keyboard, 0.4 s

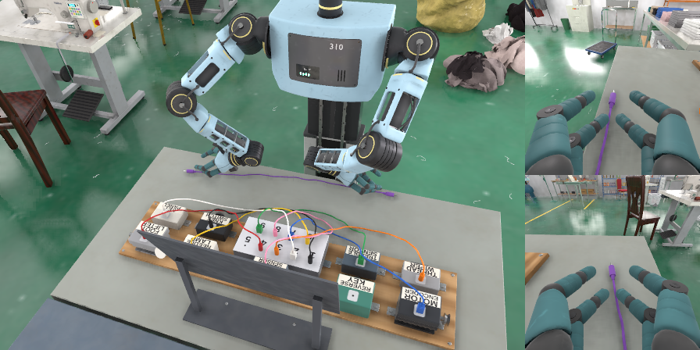R -292 1032 1112, -87 42 26, 29 0 96, 43, tips 18 -29 131, 19 30 131, -19 13 131, -19 -13 131. L 303 1031 974, 89 42 -17, -18 0 -98, 44, tips 19 30 131, 19 -30 131, -19 -13 131, -19 12 131. Base. Camera 1085, -5 70 71, 100 7 0

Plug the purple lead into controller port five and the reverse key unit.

R> a44 f19 w13 i1 L> d39 f20 s5 e7 x1
